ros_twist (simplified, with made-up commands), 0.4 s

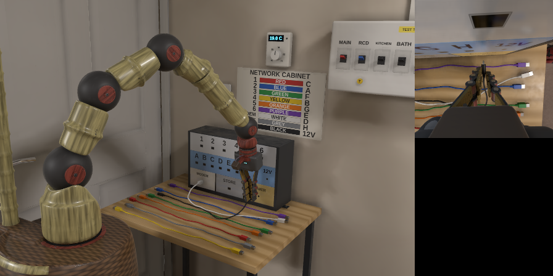R 656 -263 66, 19 -2 -98, -9 -100 0, 10. Camera -710 -880 678, 83 49 -25, 51 -86 1

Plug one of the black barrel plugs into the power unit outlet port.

twist: {linear: {x: 0.007, y: 0.001, z: -0.007}, angular: {x: 0.00, y: 0.00, z: 0.00}}
gripper: {position: 0.000}
